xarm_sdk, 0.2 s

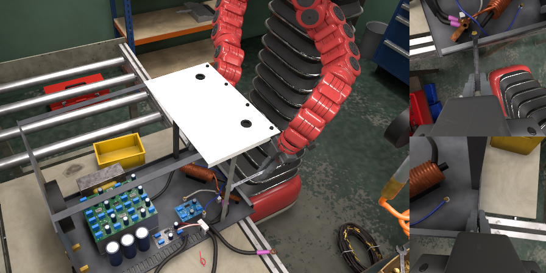R 467 166 41, 42 2 -91, 5 -100 1, 3. L 338 400 85, 28 -18 -94, -15 -98 14, 9. Camera 856 864 916, -37 -59 -72, -87 48 6
right.set_servo_cartesian([467.1, 165.9, 41.1, 179.7, -25.1, 2.9])
right.set_gripper_position(31)
left.set_servo_cartesian([338.0, 399.9, 85.5, 171.7, -17.8, -6.2])
left.set_gripper_position(95)

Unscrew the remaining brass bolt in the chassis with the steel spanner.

right.set_servo_cartesian([466.5, 165.6, 42.6, 179.3, -25.2, 2.5])
right.set_gripper_position(0)
left.set_servo_cartesian([339.2, 409.8, 86.1, 172.0, -18.0, -3.8])
left.set_gripper_position(4)
